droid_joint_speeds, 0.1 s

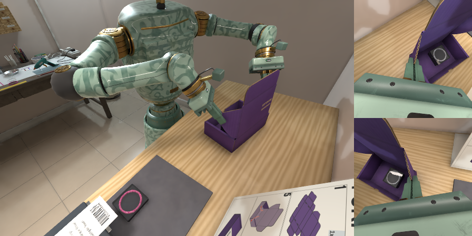R joints 98 48 -84 112 86 -68 50, 592 -130 142, 52 38 -77, 61 -79 3, 2. L joints 87 47 -71 111 87 -75 44, 594 130 141, 51 -40 -76, -65 -76 -3, 2. Torso joints 228. Base. Camera 830 -464 475, -64 44 -63, 61 79 -7

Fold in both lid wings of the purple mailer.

[-0.02, -0.62, -0.02, 0.28, -0.39, -1.61, 2.82, 1.00, -0.11, -0.59, -0.01, 0.37, -0.63, -1.58, 2.77, 1.00, -0.003, 0.000, 0.000, 0.00]
